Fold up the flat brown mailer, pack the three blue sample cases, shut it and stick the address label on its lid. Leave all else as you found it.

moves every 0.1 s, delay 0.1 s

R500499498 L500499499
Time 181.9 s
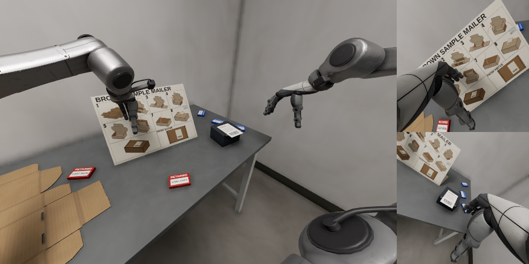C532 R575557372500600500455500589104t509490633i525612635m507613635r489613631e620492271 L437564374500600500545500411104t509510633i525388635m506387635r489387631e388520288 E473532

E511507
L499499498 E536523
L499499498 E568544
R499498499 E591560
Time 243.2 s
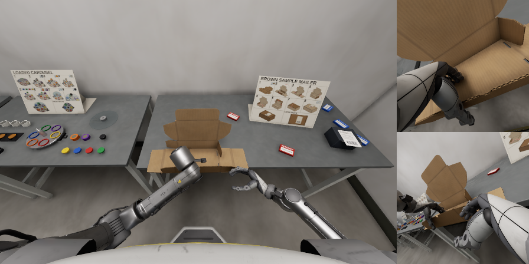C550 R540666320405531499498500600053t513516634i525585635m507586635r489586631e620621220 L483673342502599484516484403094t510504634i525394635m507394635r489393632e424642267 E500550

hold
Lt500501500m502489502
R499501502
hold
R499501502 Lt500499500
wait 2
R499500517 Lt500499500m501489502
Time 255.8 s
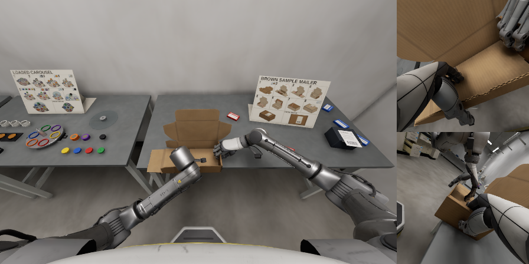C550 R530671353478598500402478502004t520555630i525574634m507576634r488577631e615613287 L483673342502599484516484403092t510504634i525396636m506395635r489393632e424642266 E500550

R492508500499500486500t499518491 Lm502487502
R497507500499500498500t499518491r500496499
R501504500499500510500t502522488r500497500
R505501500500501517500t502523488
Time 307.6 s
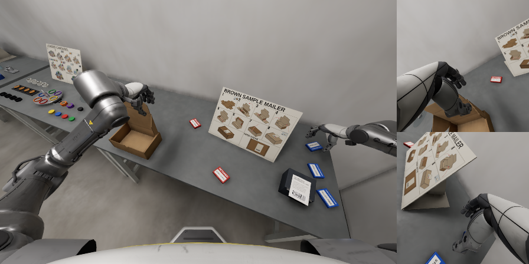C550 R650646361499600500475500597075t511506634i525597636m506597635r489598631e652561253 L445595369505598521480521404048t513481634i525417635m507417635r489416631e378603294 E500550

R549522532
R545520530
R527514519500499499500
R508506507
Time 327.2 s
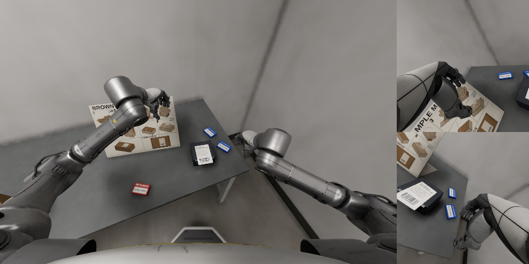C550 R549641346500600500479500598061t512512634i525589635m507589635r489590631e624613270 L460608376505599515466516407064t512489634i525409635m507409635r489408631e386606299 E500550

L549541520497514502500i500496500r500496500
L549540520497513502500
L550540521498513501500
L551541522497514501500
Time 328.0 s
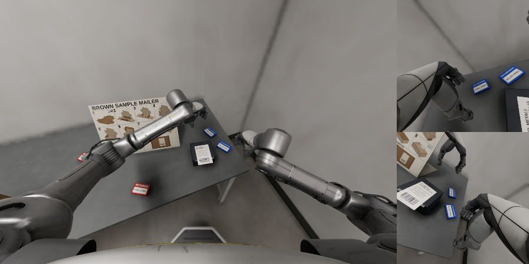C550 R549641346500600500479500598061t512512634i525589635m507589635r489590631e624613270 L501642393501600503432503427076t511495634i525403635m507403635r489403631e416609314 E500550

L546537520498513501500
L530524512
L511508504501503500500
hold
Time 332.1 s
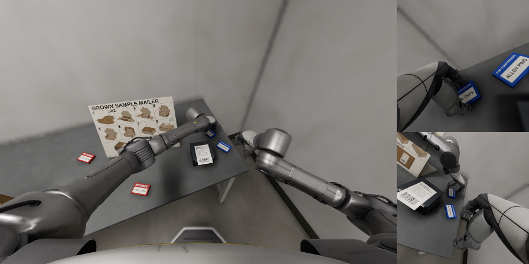C550 R549641346500600500479500598061t512512634i525589635m507589635r489590631e624613270 L517675401500600500424500436047t513481634i525418635m507418635r489418632e443609318 E500550

L487444490500496500500t501478495
L473447478500493500500t501478496e455502496
L460456469499490499500t501477496i499513498
L454461465499489500500t501477496
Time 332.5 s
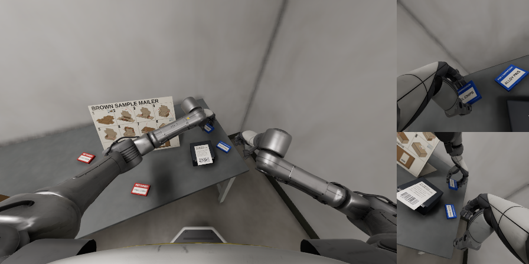C550 R549641345500600500479500598061t512512634i525589635m507589635r489590631e623613270 L510655396500600501428501430047t513482634i525419635m507419635r489419631e431609317 E500550

L453464463499488500500t502477496i499512498
L453466463499488500500t501477496
L452470462499487500500t501477496
L449476460499487501500t501477496
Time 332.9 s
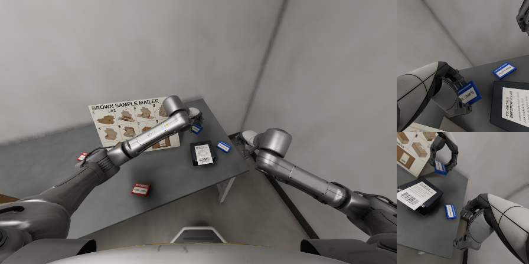C550 R549641346500600500479500598061t512512634i525589635m507589635r489590631e624613270 L491640381501600501441501419047t513482634i525419635m507419635r489419631e411613309 E500550

L448485459498486501500t501477495
L446494458498486500500t501477495
L446503458499486500500t501477495
L446509458499486501500t501477496
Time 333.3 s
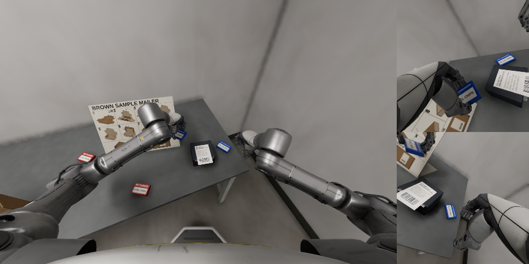C550 R549641346500600500479500598061t512512634i525589635m507589635r489590631e624613270 L470635365501600501458501409047t513482634i525419635m507419635r489419631e395617295 E500550

L447512458499486501500t501477496
L447512457499486501500t501477496
L458509466499489501500t501477495
L478505482499494501500t501477495
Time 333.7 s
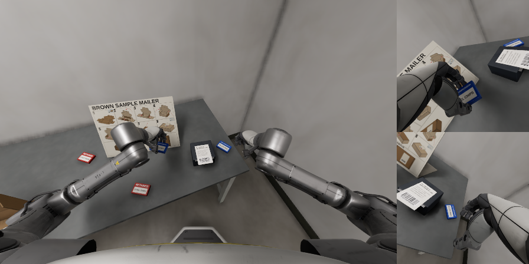C550 R549641346500600500479500598061t512512634i525589635m507589635r489590631e624613270 L449640348501600501476501403047t513482634i525419635m507419635r489419631e381620273 E500550

L494502495t501477495
Lt501477496
Lt501477496
Lt501477495
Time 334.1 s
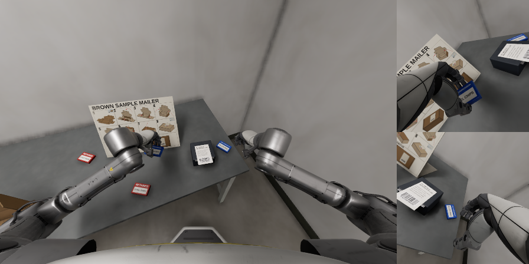C550 R549641346500600500479500598061t512512634i525589635m507589635r489590631e624613270 L446641346500600500479500402047t513482634i525419635m507419635r489419631e378620266 E500550

R498500500500502500500t500498500i500502500m500502500r500502500 Lt501477495
R492506512500512500500t499495500i500505500m500505500r500506500 Lt501477495
R486512526500522500500t499493500i500507500m500507500r500507500 Lt501477496
R481516533500528500500 Lt501477496
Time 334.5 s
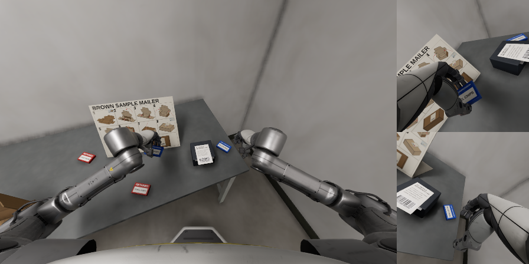C550 R547643350500600500489500599068t512509634i525593636m507593635r489594631e621616273 L446641346500600500479500402047t513482634i525419635m507419635r489419631e378620267 E500550

R480516534501530499500 Lt501477495
R480516533501530499500r500501500 Lt501477495
R480515533501530500500e444513529 Lt501477495
R481516533501530500500e444507530 Lt501477495
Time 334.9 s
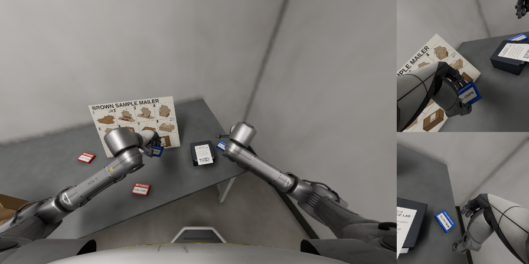C550 R539651365499600499536501593075t511505634i525597636m507597635r489597631e594627286 L446641346500600500479500402047t513482634i525419635m507419635r489419631e378620267 E500550

R482515531501528499500e447503527 Lt501477495
R488509520501518499500 Lt501477496
Lt501477496
R500499500 Lt501477495
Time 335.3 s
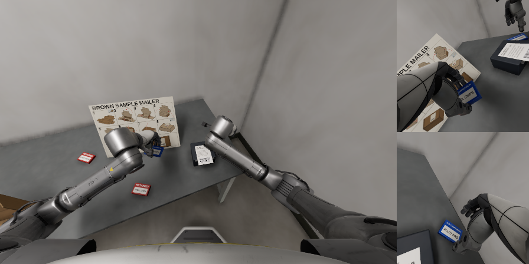C550 R534655373500600500559500581075t511505634i525597636m507597635r489597631e581628292 L446641346500600500479500402047t513482634i525419635m507419635r489419631e379620266 E500550

Lt501477495
R502502500500501500500t500501500i500499500m500498500r500498500 Lt501477495
R503517503500502500500t501504500i500495500m500495500r500495500 Lt501477495
R504531505500502500500 Lt501477495
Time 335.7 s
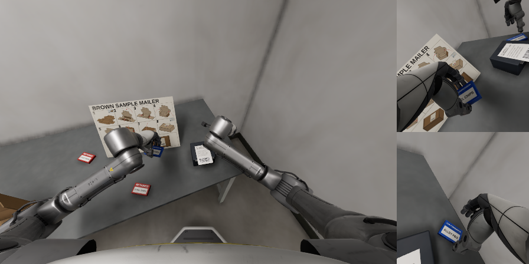C550 R534656374500600500560500580074t511506634i525596635m507596635r489596631e579628293 L446641346500600500479500402047t513482634i525419635m507419635r489419631e378620266 E500550

R504536503500502500500t501504500i500496500m500496500r500496500 Lt501477496
R503531502t500502500i500499500m500499500 Lt501477496
R501528500t500509500i500495500m500497500r500499500e500503496 Lt501477495
R500524499t500501500i500499500m500499500 Lt501477495
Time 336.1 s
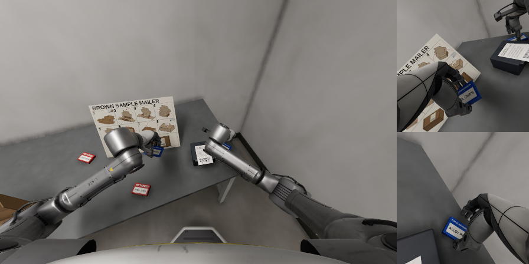C550 R535670376501600500561500579065t512510634i525591636m507591635r489591631e578631290 L446641346500600500479500402047t513482634i525419635m507419635r489419631e378620266 E500550

R501514499 Lt501477495
Ri500502500m500501500 Lt501477495
Lt501477495
Lt501477495
Lt501477495
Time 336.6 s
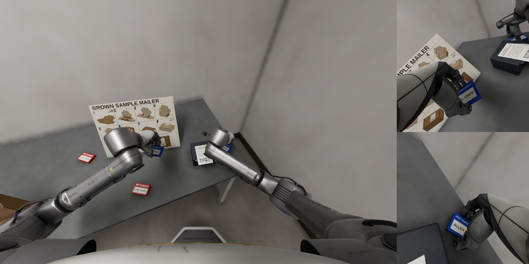C550 R535675376500600500561500579064t512511634i525591636m507591635r489591631e578631289 L446641346500600500479500402047t513482634i525419635m507419635r489419631e378620266 E500550

Lt501477495
R500499500 Lt501477496
Lt501477496
Lt501477495
Lt501477495
Lt500477495
Lt500477495
Rt501503500i500497500m500497500r500497500 Lt500477495
Rt501505500i500495500m500495500r500495500 Lt500477495
Ri500495500m500495500r500495500 Lt500477495
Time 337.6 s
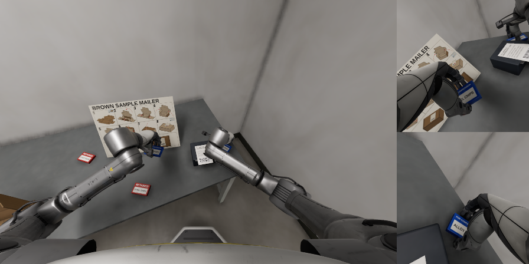C550 R535675376500600500561500579062t512511634i525590636m507590635r489591631e578631289 L446641346500600500479500402047t513482634i525419635m507419635r489419631e378620266 E500550

Rt501504500i500495500m500495500r500495500 Lt500477495
Rt501504500i500495500m500495500r500495500 Lt500477495
Rt501504500i500495500m500495500r500495500 Lt500477495
Rt500499500i500495500m499500500r500495500 Lt500477495
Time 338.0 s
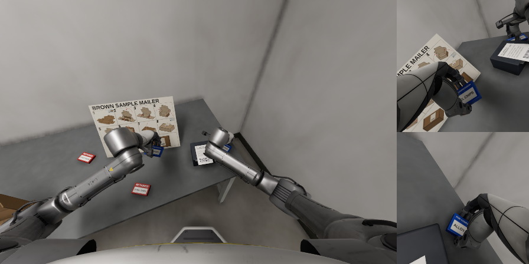C550 R535675376500600500561500579051t513517634i525583636m507583635r489584631e578631289 L446641346500600500479500402047t513482634i525419635m507419635r489419631e378620266 E500550

Rt500507499i500497499m500499499r500495500 Lt500477495
Rt501517498i499494499m500497499r500498500 Lt500477495
Rt502525495i499491498m500494499r500497499 Lt500477495
R501486499t502523496i499490498 Lt500477495
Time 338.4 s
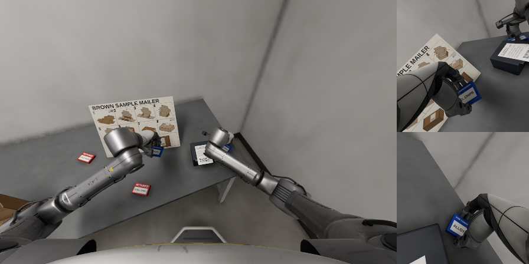C550 R535675376500600500561500579048t513518634i525581635m506582635r489581632e578631289 L446641346500600500479500402047t513482634i525419635m507419635r489419631e378620266 E500550

R501462498500499500500t502523496i499487498m500493499 Lt500477495
R505449490500492500500t501522496e518492505 Lt500477495
R511453478500482500500t501522496e537491494 Lt500477495
R517464468500474500500t501523496r500497499e550491483 Lt500477495
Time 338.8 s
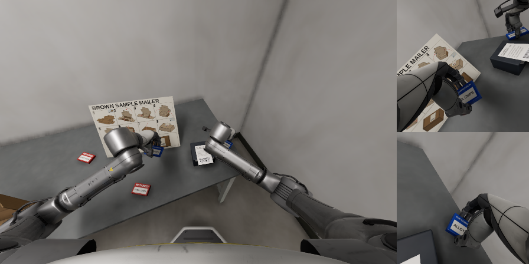C550 R536663375500600500558500581047t513518634i525581635m506582635r489581631e581630290 L446641346500600500479500402047t513482634i525419635m507419635r489419631e378620266 E500550

R518471464500470500500t501523495e554489478 Lt500477495
R519475463499469500500t501523495e555485476 Lt500477495
R518476463499469500500t501523495e555479476 Lt500477495
R518476463499469500500t501523495e555474475 Lt500477495
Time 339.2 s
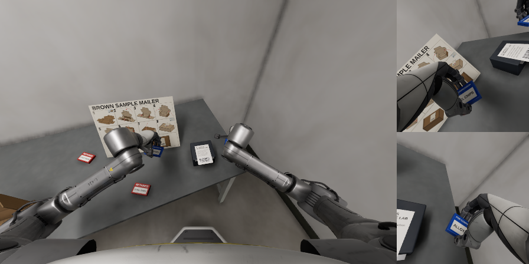C550 R542650362500600501522499597047t513518634i525581636m506582635r489582631e602625282 L446641346500600500479500402047t513482634i525419635m507419635r489419631e378620266 E500550

R518476463499469500500t501522495m500493498e554468475 Lt500477495
R514481470499476500500t501522495e542472480 Lt500477495
R507490484500487501500t501522495e522483490 Lt500477495
R502497495t501523496 Lt500477495
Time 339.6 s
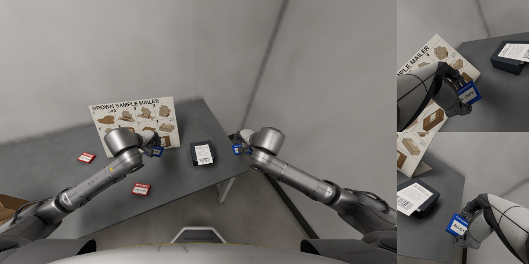C550 R548642348501600501482499598047t513518634i525581636m507581635r489581631e622614272 L446641346500600500479500402047t513482634i525419635m507419635r489419631e378620267 E500550

R500499499499500500500t501523496 Lt500477495
Rt501523496 Lt500477495
Rt501523496 Lt500477495
Rt501523495 Lt500477495r501503500
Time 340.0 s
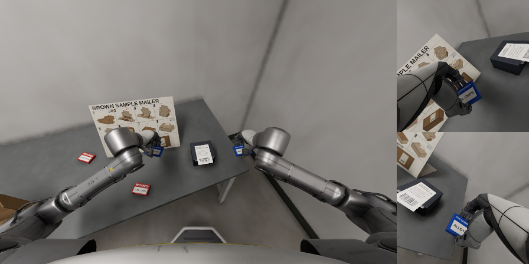C550 R549641347500600500479500598047t513518634i525581636m507581635r489581631e624613271 L446641346500600500479500402047t513482634i525419635m507419635r489419631e378620266 E500550

R500499499t501523495 Lt500477495
Rt501523495r500498500 Lt500477495
R500500500t501523495 Lt500477495r500504499
Rt501523495 Lt500477495
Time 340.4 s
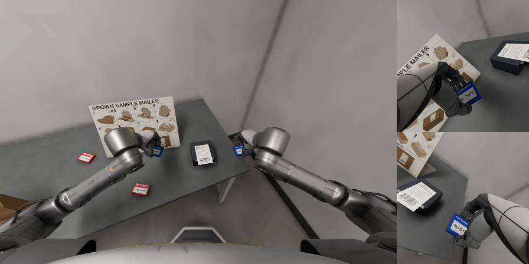C550 R549641347500600500479500598047t513518634i525581636m507581635r489582631e624613272 L446641346500600500479500402047t513482634i525419635m507419635r489419632e378620267 E500550

Rt501522495r500497500 Lt500477495
Rt501522495 Lt500477495
Rt501522495 Lt500477495
Rt501522496 Lt500477495
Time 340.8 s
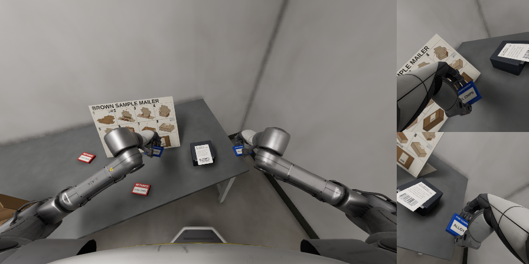C550 R549641347500600500479500598047t513518634i525581636m507581635r489582632e624613272 L446641346500600500479500402047t513482634i525419635m507419635r489419631e378620267 E500550

Rt501522496r500497499 Lt500477495 B496503501
Rt501522496 Lt500477495 B489509503
Rt501523496 Lt500477495 B481515506
Rt501523496 Lt500477495 B473521509
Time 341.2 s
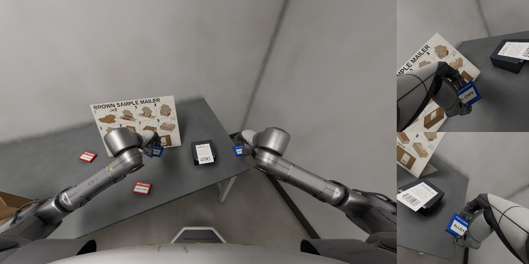C550 R548642346500600499479500598047t513518634i525581636m507581635r489581631e624613271 L446641345500600500479499402047t513482634i525419635m507419635r489419631e377620266 E500550

Rt501523496 Lt500477495 B466527512
Rt501523495 Lt500477495 B459532513
Rt501523495 Lt500477495 B454536515
Rt501523495 Lt500477495 B449539517
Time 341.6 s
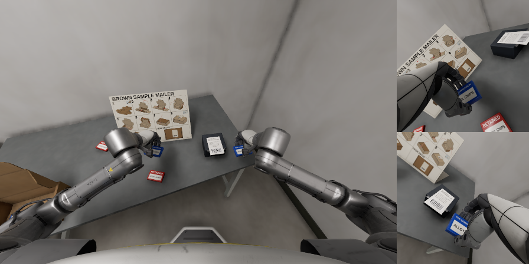C550 R549641346500600500479500598047t513518634i525581636m507581635r489581631e626613273 L446641346500600500479500402047t513482634i525419635m507419635r489419631e379620269 E500550

Rt500523496 Lt500477495 B446542518
Rt500523496 Lt500477495 B444544518
Rt500523496i500488498 Lt500477495 B443545519
Rt500523495 Lt500477495 B442545519
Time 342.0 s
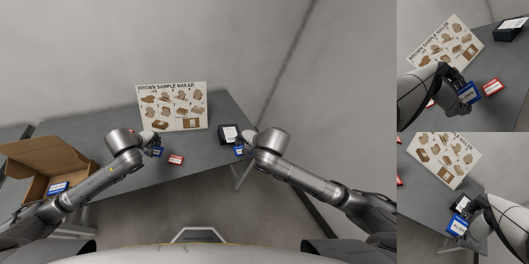C550 R549641347500600500479500598047t513518634i525581636m507581635r489581631e627613274 L446641346500600500479500402047t513482634i525419635m507419635r489419631e380620270 E500550

Rt500523495 Lt500477495 B443543519
Rt500523495 Lt500477495 B447541518
Rt500523495 Lt500477495 B451538516
Rt500523495 Lt500477495 B455535514
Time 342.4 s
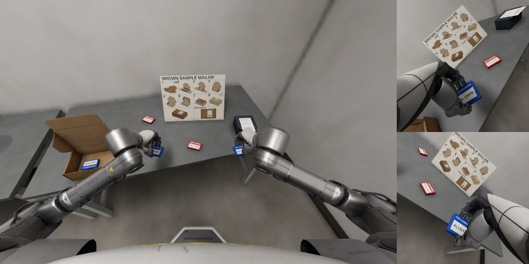C550 R549641347500600500479500598047t513518634i526581636m507581635r489582631e627613274 L446641346500600500479500402047t513482634i525419635m507419635r489419631e381620270 E500550

Rt500523496 Lt500477495 B461530513
Rt500523496 Lt500477495 B468526511
Rt500523495 Lt500477495 B475520508
Rt501523495 Lt500477495 B483514506
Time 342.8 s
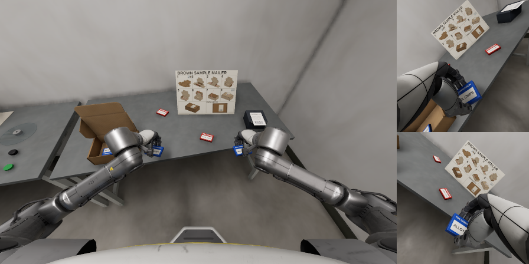C550 R549641348500600500479500598047t513518634i526581636m507581635r489582631e626613274 L446641347500600500479500402047t513482634i525419635m507419635r489419631e380620269 E500550

Rt501523495 Lt500477495 B491507503
Rt501523495 Lt500477495 B498505502
Rt501523496 Lt500477495 B502510503
Rt501523496m499492498 Lt500477495 B504521506
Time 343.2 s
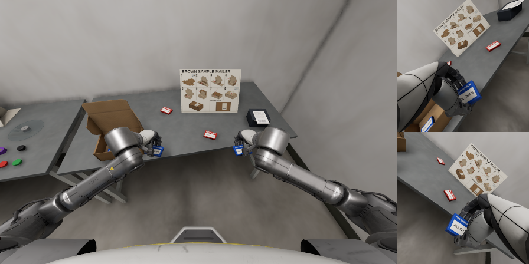C550 R549641348500600500479500598047t513518634i526581636m507581635r489582631e624613272 L446641347500600500479500402047t513482634i525419635m507419635r489419631e378620267 E500550

Rt501523496 Lt500477495 B506533509
Rt501523495r500498500 Lt500477495 B507543512
Rt501523495 Lt500477495 B509552515
Rt501523495 Lt500477495 B510559517
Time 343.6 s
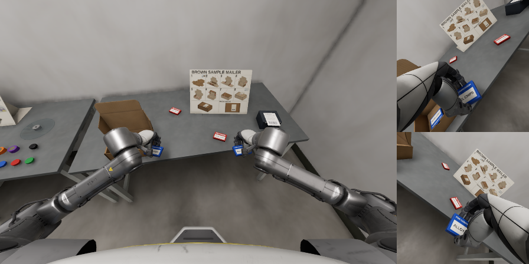C550 R548641347500600500479500598047t513518634i526581636m506581635r489582631e626613271 L445641346500600500479500402047t513482634i525419635m507419635r489419631e380620267 E500550

Rt501523496r500497500 Lt500477495 B511565519
Rt501522496 Lt500477495 B511568520
Rt501523496 Lt500477495 B511570520
Rt501523495i498488498 Lt500477495 B511570520
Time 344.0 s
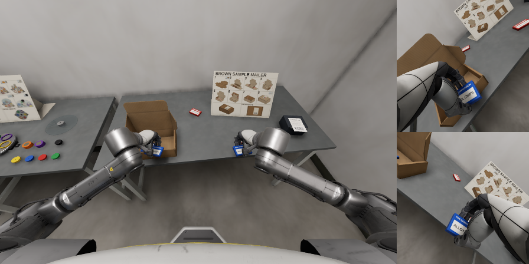C550 R549641347500600500479500598047t513518634i526581636m506581635r489582632e627613270 L446641346500600500479500402047t513482634i525419635m507419635r489419631e381620267 E500550

Rt501523495r500497499 Lt500477495m500506499 B511568520
Rt501523495 Lt500477495 B510564519
Rt500523496 Lt500477495 B510559517
Rt500522496 Lt500477495 B509551515
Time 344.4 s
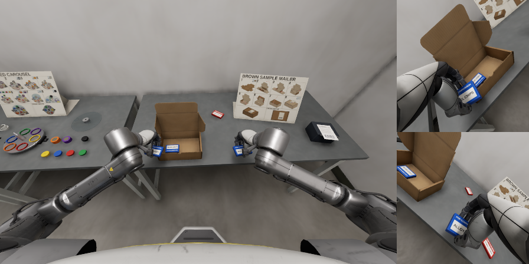C550 R549641347500600500479500598047t513518634i524581636m506581635r489581631e628613270 L446641346500600500479500402047t513482634i525419635m507418635r489419631e382620266 E500550

Rt500522496 Lt500477495 B507542512
Rt500523495 Lt500477495 B505532510
Rt500523495 Lt500477495 B504522506
Rt500523495r500498500 Lt500477495 B502511503
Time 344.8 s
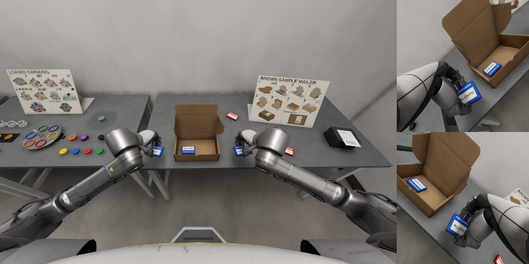C550 R550641347500600500479500598047t513518634i524581636m506581635r489581631e627613271 L447641346500600500479500402047t513482634i525419635m507418635r489419631e380620267 E500550

Rt500523496 Lt500477495
Rt500522496 Lt500477495
Rt500522496 Lt500477495
Rt500523495r500497500 Lt500477495
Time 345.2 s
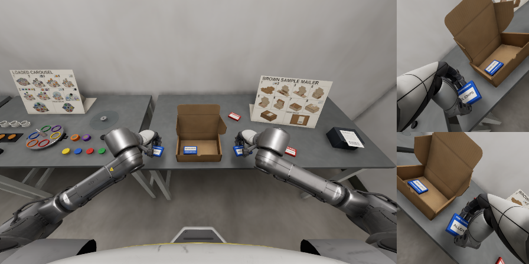C550 R549641347500600500479500598047t513518634i524581636m506581635r489582631e624613272 L446641346500600500479500402047t513482634i525419635m507418635r489419631e378620267 E500550

Rt500523495 Lt500477495
Rt500523496 Lt500477495
Rt500522496 Lt500477495
Rt500522496 Lt500477495
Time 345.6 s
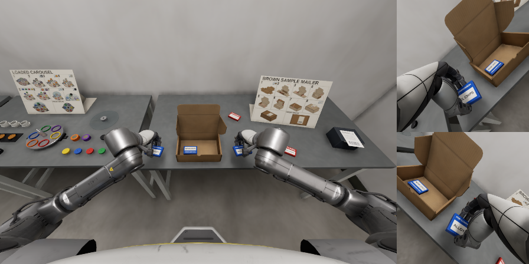C550 R549641347500600500479500598047t513518634i524581636m506581635r489581632e624613272 L446641346500600500479500402047t513482634i525419635m507418635r489419631e378620266 E500550

Rt500523495 Lt500477495
Rt500523495r500497499 Lt500477495
Rt499523495 L510500501500499500500t500477495
Rt499523496 L534504505500495500500t500477495
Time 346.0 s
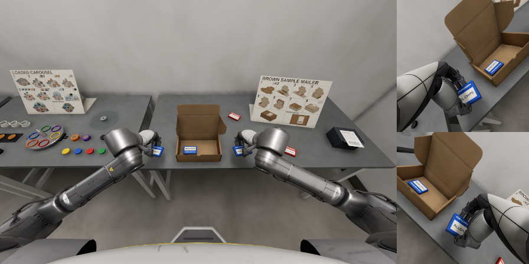C550 R549641347500600500479500598047t513518634i524581636m506581635r489581631e624613272 L446641346500600500479500402047t513482634i525419635m507418635r489419631e378620267 E500550

Rt499523496 L557507508500492500500t500477495
Rt499523495i500488498 L569508510500490500500t500477495
Rt499523495 L570507511500490500500t500477495
Rt499523495 L568508511501491500500t500477495e566512531
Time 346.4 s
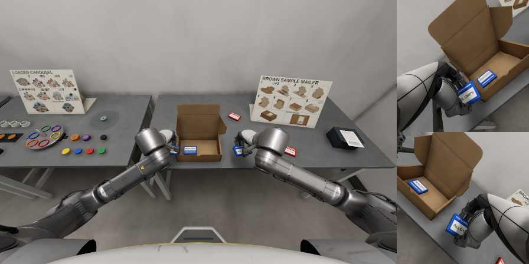C550 R549641347500600500479500598047t513518634i525581636m506581635r489581631e624613272 L469644350500600499491499400047t513482634i525419635m507418635r489419631e396629277 E500550

Rt499523495 L558512518501492500500t500477495
Rt499523495 L536522532501495500500t500477495
Rt499523495 L516533540t500477495
Rt499523495 L502544532500499499500t501477495m499507498
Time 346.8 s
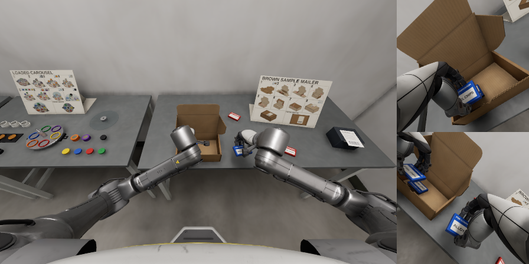C550 R549641347500600500479500598047t513518634i525581636m506581635r489581631e623613272 L489651360499600500501500400047t513482634i525419635m507418635r489419631e419632288 E500550

Rt499523495 L498546519t501477495e500502497
Rt499523495 L497540507501500499500t501477495e497503493
Rt499523495 L497528501t501477495e497503493
Rt499523495 L497514499t501477495
